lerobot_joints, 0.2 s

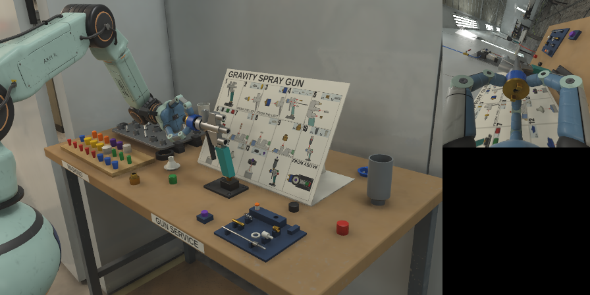R joints -26 60 80 -70 107 -20, 485 7 944, -1 -100 2, 15 -2 -99, 36, tips 0 -26 132, 22 13 132, -23 13 133. Torso joints 260. Base. Camera -170 -836 1268, 62 70 -35, 73 -68 -7
{"j1.pos": -25.7, "j2.pos": 59.6, "j3.pos": 80.3, "j4.pos": -69.8, "j5.pos": 107.3, "j6.pos": -20.1, "grip.pos": 25, "thumb_x.pos": 0.0, "thumb_y.pos": -26.1, "thumb_z.pos": 131.9, "index_x.pos": 22.0, "index_y.pos": 13.4, "index_z.pos": 132.4, "middle_x.pos": -22.6, "middle_y.pos": 13.2, "middle_z.pos": 132.6, "t1.pos": 259.6, "forward.pos": 0.0, "left.pos": 0.0, "turn_left.pos": 0.0}

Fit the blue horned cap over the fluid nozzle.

{"j1.pos": -24.9, "j2.pos": 59.1, "j3.pos": 81.3, "j4.pos": -70.3, "j5.pos": 106.5, "j6.pos": -19.6, "grip.pos": 14, "thumb_x.pos": 0.0, "thumb_y.pos": -21.0, "thumb_z.pos": 129.9, "index_x.pos": 15.8, "index_y.pos": 10.0, "index_z.pos": 129.1, "middle_x.pos": -16.2, "middle_y.pos": 9.0, "middle_z.pos": 129.2, "t1.pos": 259.6, "forward.pos": 0.0, "left.pos": -0.1, "turn_left.pos": 0.0}
